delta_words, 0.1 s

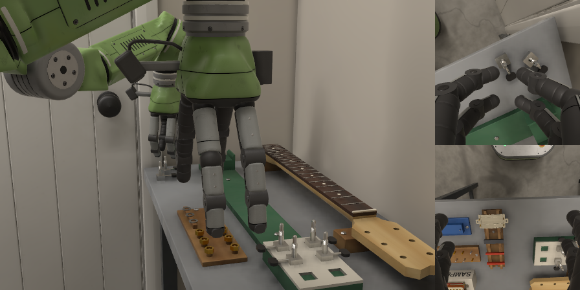R -2 166 478, 0 100 0, -24 0 97, 126, tips 18 -74 147, 18 74 147, -18 74 147, -18 -74 147. L -111 289 1115, -3 99 13, 19 -13 97, 18, tips 19 17 146, 18 -17 147, -18 -17 147, -18 17 146. Base. Camera 1222, 0 24 97, 100 0 0

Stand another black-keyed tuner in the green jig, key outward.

R right 0 tipaway 0 L down 8 open 1i500500500m500500500r500500500 B500500500
